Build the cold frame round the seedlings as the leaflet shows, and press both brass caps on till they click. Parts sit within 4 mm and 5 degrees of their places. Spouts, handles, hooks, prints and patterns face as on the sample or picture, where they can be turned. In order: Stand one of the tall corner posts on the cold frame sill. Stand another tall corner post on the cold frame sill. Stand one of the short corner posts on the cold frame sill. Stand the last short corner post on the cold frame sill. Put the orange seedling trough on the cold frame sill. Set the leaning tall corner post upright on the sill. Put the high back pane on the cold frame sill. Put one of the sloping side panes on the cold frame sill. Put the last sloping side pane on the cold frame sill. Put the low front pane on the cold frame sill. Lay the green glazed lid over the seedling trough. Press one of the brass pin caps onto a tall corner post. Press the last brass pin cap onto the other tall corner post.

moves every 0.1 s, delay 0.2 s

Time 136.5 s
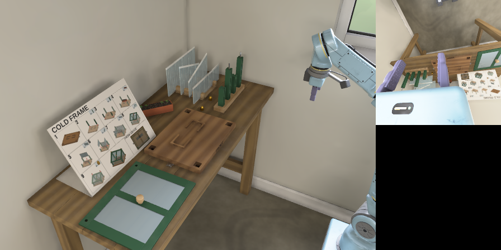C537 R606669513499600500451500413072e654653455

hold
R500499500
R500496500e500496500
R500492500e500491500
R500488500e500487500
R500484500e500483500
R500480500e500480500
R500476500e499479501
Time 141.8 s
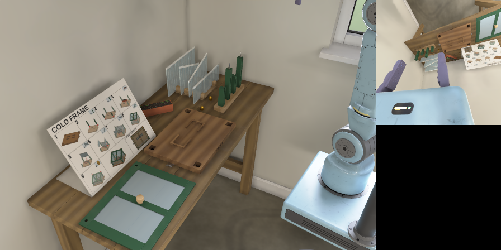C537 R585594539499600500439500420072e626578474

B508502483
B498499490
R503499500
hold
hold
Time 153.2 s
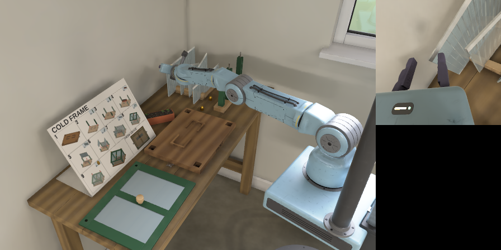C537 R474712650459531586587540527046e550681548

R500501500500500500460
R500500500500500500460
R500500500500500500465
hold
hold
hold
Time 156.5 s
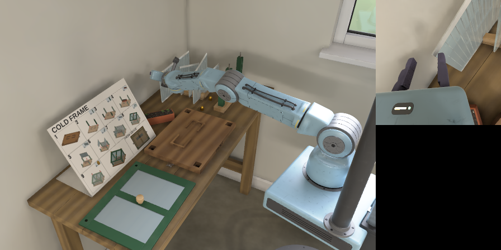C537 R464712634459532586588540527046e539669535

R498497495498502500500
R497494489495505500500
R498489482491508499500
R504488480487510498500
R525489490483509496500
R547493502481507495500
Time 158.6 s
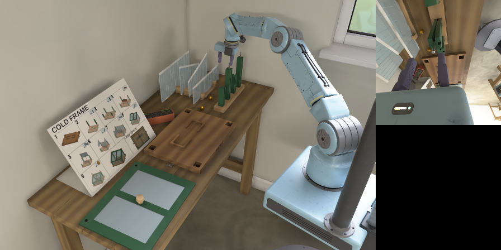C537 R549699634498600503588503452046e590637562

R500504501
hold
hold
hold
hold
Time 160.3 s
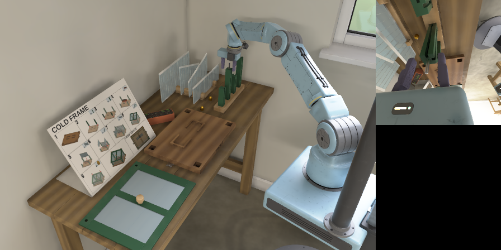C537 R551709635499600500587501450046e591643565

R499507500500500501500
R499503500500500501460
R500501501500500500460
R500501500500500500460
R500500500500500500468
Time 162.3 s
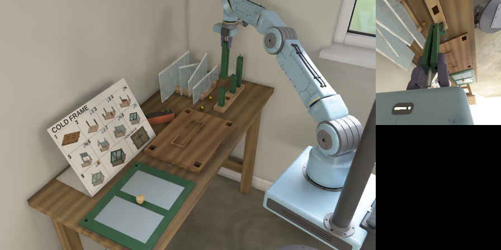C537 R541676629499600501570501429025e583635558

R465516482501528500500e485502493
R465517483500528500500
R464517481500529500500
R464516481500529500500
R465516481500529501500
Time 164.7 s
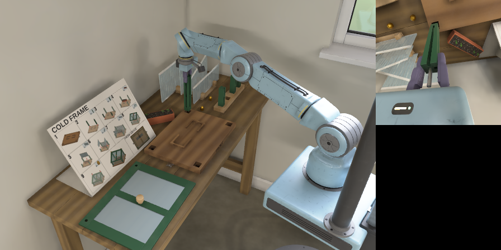C537 R495705606499600500451500413025e553656548

R500506499
R500506499
R500508500
R500510500
R500515500
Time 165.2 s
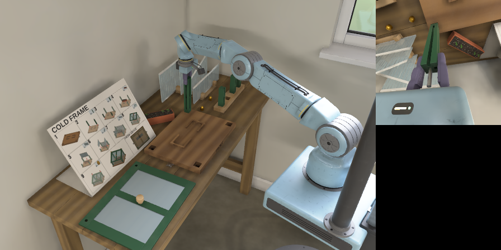C537 R495708605499600500450500413025e554654547

R499518500
R499517500
R500513500
R500509500
R500507500
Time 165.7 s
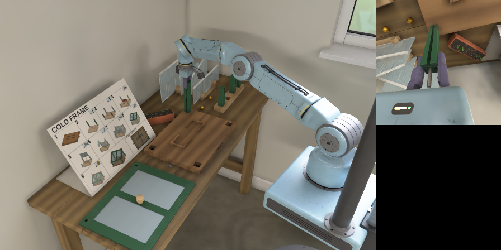C537 R495712605499600501450500413025e554655548

R499503500
R500501500
R500500499
hold
hold
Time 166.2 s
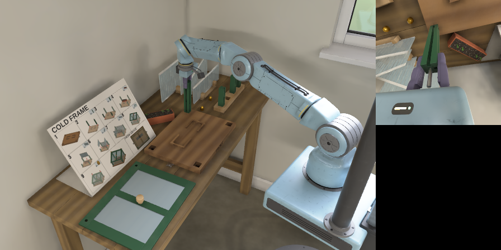C537 R495712605499600501450500413025e554655548

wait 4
R500500499
hold
hold
R500500499499500500517
hold
hold
hold
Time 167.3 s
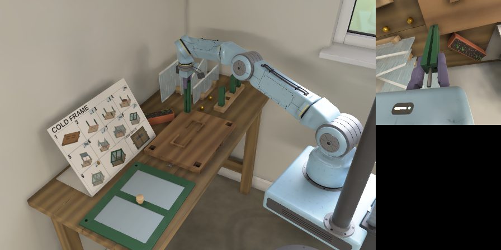C537 R495712605499600501450500413025e554655548

hold
hold
R500496499
R499488498
R498475497
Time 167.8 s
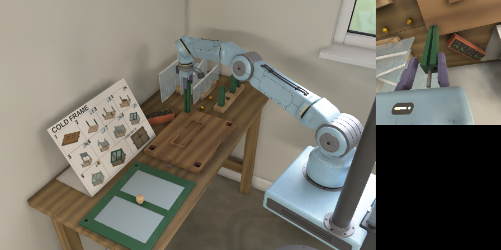C537 R495712605499600500450500413042e554655548

R499461497
R509460503500495498504
R527472512499487494500
R541489522499480491500
R550497529499475489500
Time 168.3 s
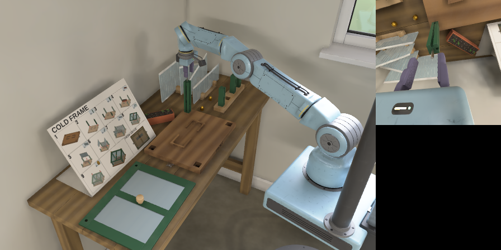C537 R499695606503600500458501409046e554652547

R552500531500473488500
R553501535501472487500
R552500537502472487500
R550500538502472487500
R548500539502472488500
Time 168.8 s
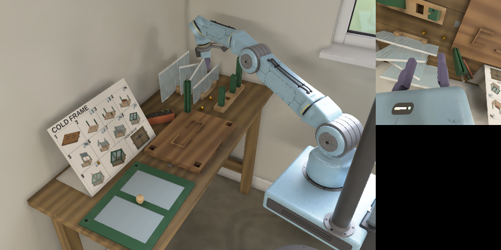C537 R527695623523597508507507400046e563649554

R547500541504472488500
R546500543505472488500
R545500545505472489500
R543500546506472490500
R542499547507472490500
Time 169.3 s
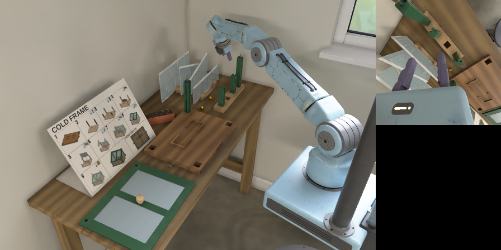C537 R550695643534590527553506415046e572646558

R536503543507475491500e528500513
R529511537506479493500e524505513
R520517527504485495500e517508510
R508517513502493498500
R501514503
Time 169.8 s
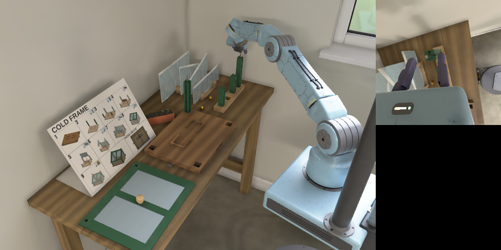C537 R570698665531580552585501447046e586645564

R499506500
R500500500501500500500
hold
hold
R498503502
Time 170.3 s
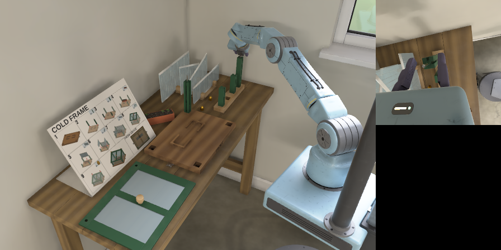C537 R571702667530579554587501450046e588647566

R497507504500499500500
R496514504
R496518503
R496516502
R497512501
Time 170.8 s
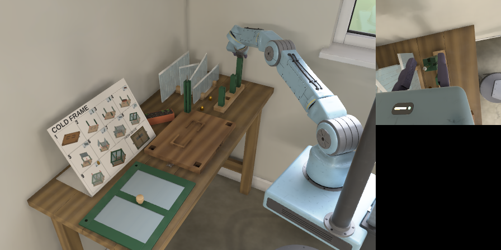C537 R570706668530579554587501451046e587651567

R499507500
R499504500
hold
R500501500
R500501500500500501460
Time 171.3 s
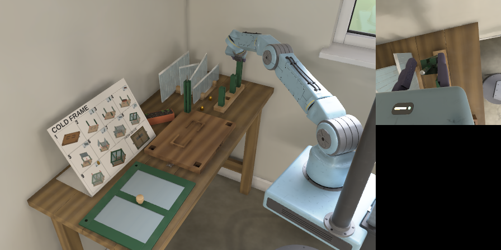C537 R569711669530579554587501451046e586656567

R500500500500500501460
R500499500500500500460
R500500500500500500465
hold
hold
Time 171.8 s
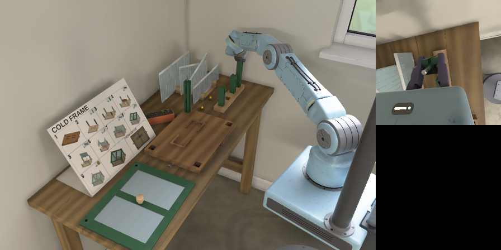C537 R569711669529579554587501451025e586655568

hold
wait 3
R500501501
hold
hold
R500489500
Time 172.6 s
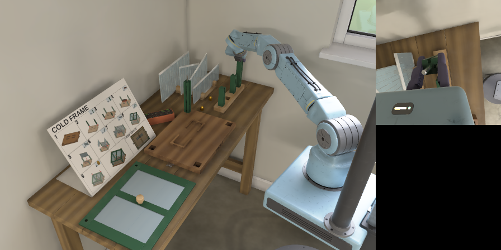C537 R569711669529579554587501451025e586656568

R500476500
R501461498
R502453495
R503445491
R501443486
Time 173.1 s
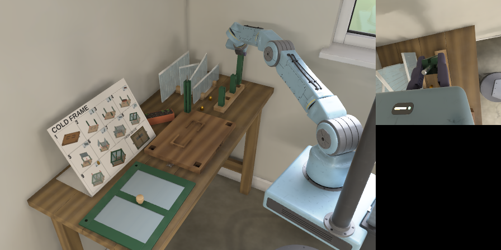C537 R569696668529579554587502451025e587648566

R493446479
R483455470
R471472462
R463486457
R460496455
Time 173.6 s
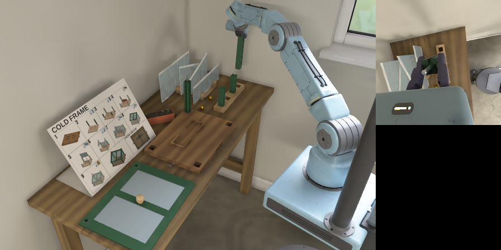C537 R564672657529579554587502451025e587631558

R459499455e484479474
R459500454e484484476
R459500455
R459500454
R460500454
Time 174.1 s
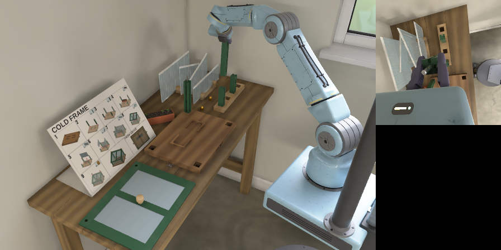C537 R540670630529579554587502451025e576615540

R460500454
R460500454
R461499454
R461500454
R461500453
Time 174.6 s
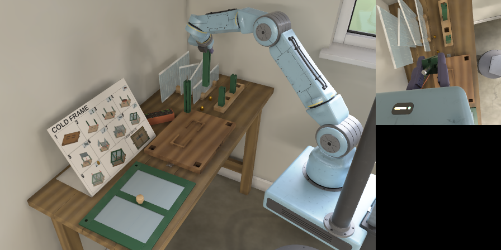C537 R518670605529579554587501451025e565611527

R461500453
R461500453
R462500453
R462500453e478510480
R462500452e477513480
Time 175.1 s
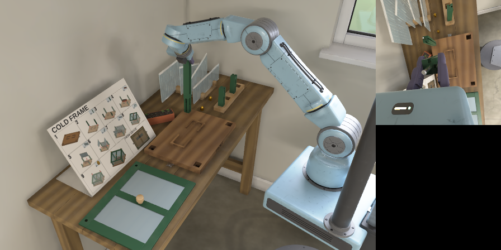C537 R497670580529579554587501451025e553614514

R463500453e476516478
R462501452e474520476
R462503451e472524475
R463509454e471530476
R468525463
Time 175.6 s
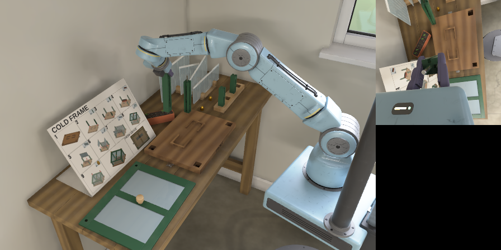C537 R478670556529579554587501451025e543620505

R475540474
R484546486
R491544495
R495540500
R496536502
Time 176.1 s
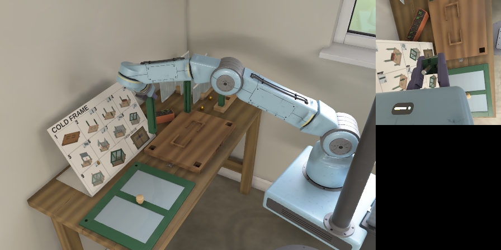C537 R465688541529579554587501451025e530637497

R497527501
R498518500
R499510500
R500506500
hold
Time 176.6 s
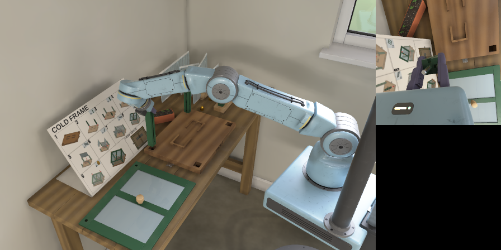C537 R463703542529579554587501451025e527646498

hold
hold
hold
hold
R500499500
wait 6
R500501500
R500502499
R499504499501500499500
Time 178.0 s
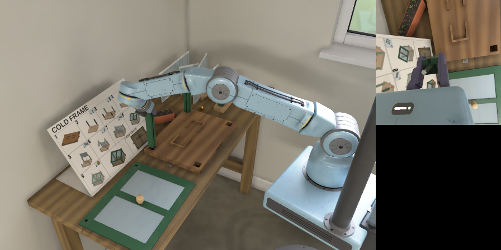C537 R463704542529579554587501451025e527646498

R499505499
R499506500
R500506501
R500508500
R500512500
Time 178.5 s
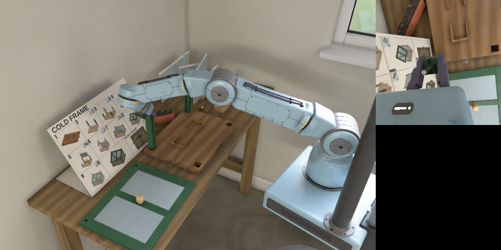C537 R463706541530578554587501451025e526648498

R500519500
R500526501
R500528502
R500524503
R501517503499500499500
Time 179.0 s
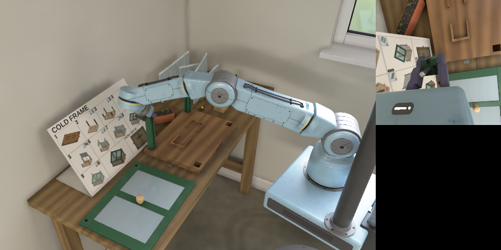C537 R463708541529578555587501451026e525649497

R501510503
R502505502
R502503502
R502502502
hold
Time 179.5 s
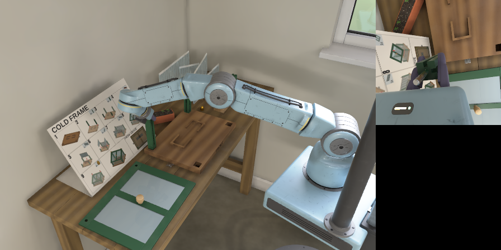C537 R463711541529579554587501451025e525650498

hold
hold
R501502500500500499517
hold
hold
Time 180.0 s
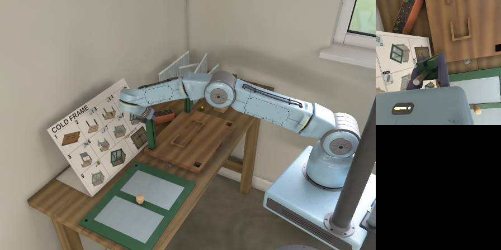C537 R463711541529579554587501451025e525650498

hold
R500499500
R502492500
R503482499
R503467498
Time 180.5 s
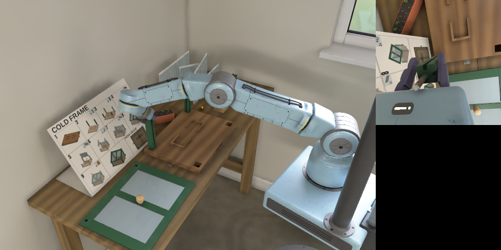C537 R463711541530579554587500451042e525650498

R504459501500501500504
R514470513499508502500e511481511
R526487526497516504500
R535501536496521506500
R540508539496524507500
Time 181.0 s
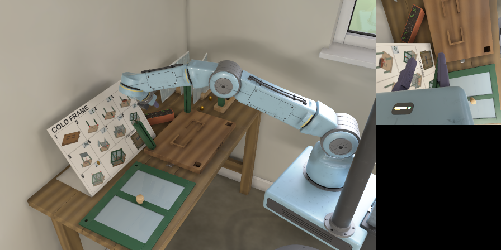C537 R468696544532580551583502445046e529641499

R541511541496524507500
R541512542496524507500
R541511542496525507500
R540510542497525508500
R540511543498525508500
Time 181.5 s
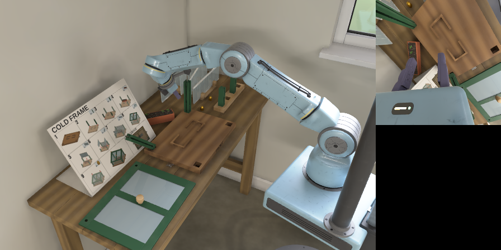C537 R489700566539588528551505414046e540633517

R540511542498525508500
R540512542498525508500e529502537
R540511542498524508500
R540511543499525508500
R539510543500525508500
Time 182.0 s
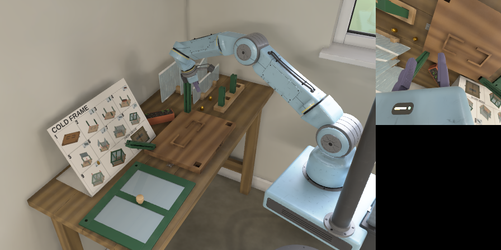C537 R511706589534594507505505400046e553632535

R538511543500524508500
R538512542500524508500
R531517535500520507500
R523521526501515505500
R512521514501508503500
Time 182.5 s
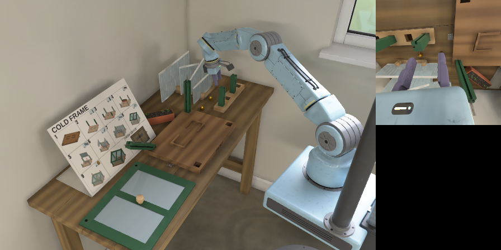C537 R534713613518598493457501410046e571639554

R504517505
R500508500
hold
R500500500
hold
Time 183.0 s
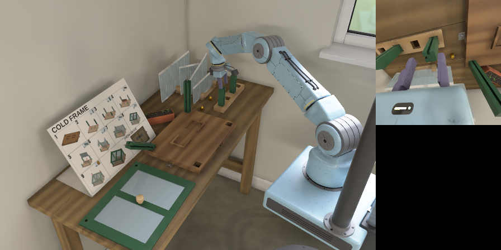C537 R537720617515599492451501413046e573643557

R500501500
R500504500
R501508501
R502515502
R502518502
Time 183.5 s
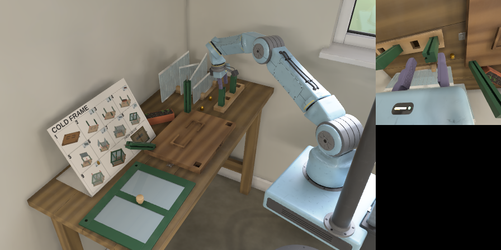C537 R537722617515599492451501413046e573643557

R502516502
R502512501
R501507501500501500500
R500504501500501500460
R500502501500500500460
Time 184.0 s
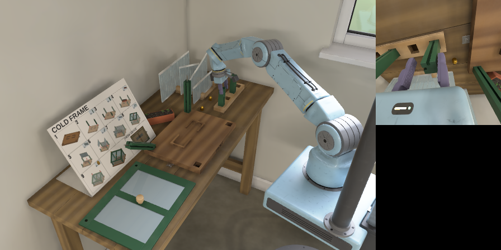C537 R538729618515599492451500413046e573648559

R500501500500500500460
R500500500500500500465
hold
hold
R500498500
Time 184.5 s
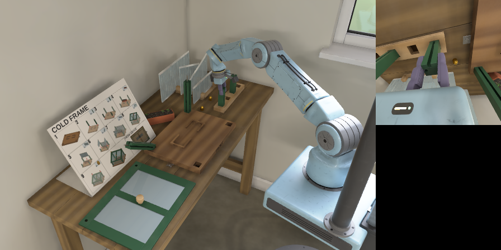C537 R538730618515599492450500413025e573649560

R500488500
R501478499500501500500
R501478496500508500500
R502483493500517500500
R502490491500524500500
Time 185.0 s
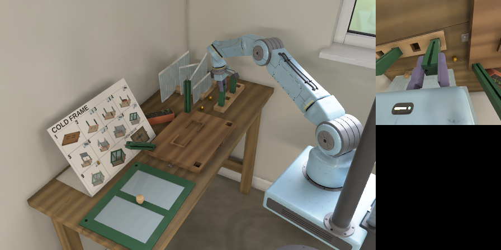C537 R538723617514599491446500416025e574644558

R502495489500527500500
R502498488499528500500
R502499488499529500500
R502498488500529500500
R502498488500529500500
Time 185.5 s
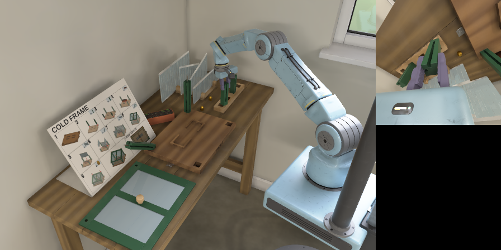C537 R539720612509599485415500447025e575639556

R502498488500528500500e505486495
R502498489500529500500e505486494
R502498489500529500500e503486493
R502498488500529500500
R503498489500529500500
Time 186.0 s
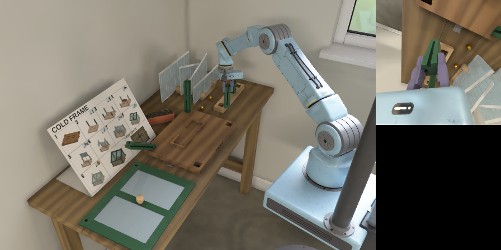C537 R540719606500599483400500499025e577631553

R503498489500528500500
R503498489500529500500
R502498489499529500500
R502498489499529500500
R502498490500529499500
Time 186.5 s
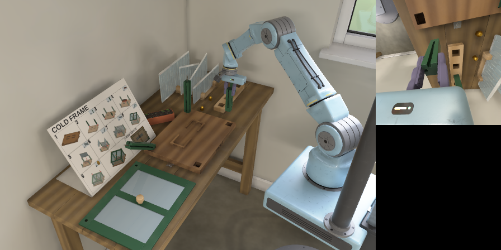C537 R541718599490598485417500556025e577622547

R502498489500529499500
R502498489500528500500
R503498489500528500500
R503498490500529500500
R502498490500529500500
